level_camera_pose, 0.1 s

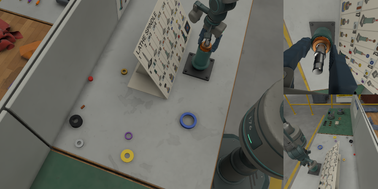R 285 927 760, -9 99 7, -79 -11 60, 56. Base. Camera 1116, 0 89 46, 100 -1 0
R571732440491599507421489560056 B500500500

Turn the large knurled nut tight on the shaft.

R570732437489599501402489519056
